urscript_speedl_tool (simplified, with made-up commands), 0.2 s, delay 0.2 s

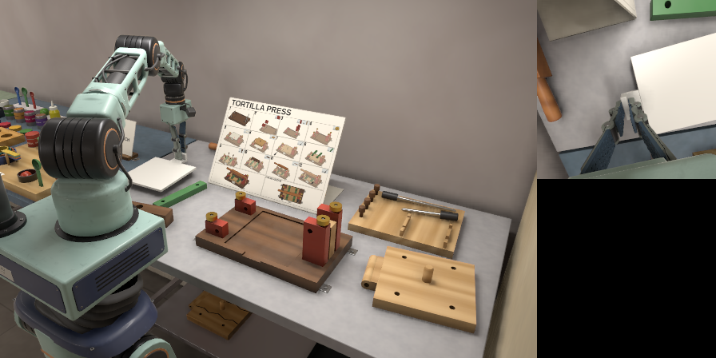R -306 599 1374, 0 100 0, -47 0 -88, 11. Base. Camera 1500, 0 45 89, 100 0 0

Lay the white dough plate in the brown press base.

speedl(in_tool([0.086, 0.064, -0.048, 0.02, -0.01, 0.54]), a=5)
rq_move(255)
set_base([0.000, 0.000, 0.00])
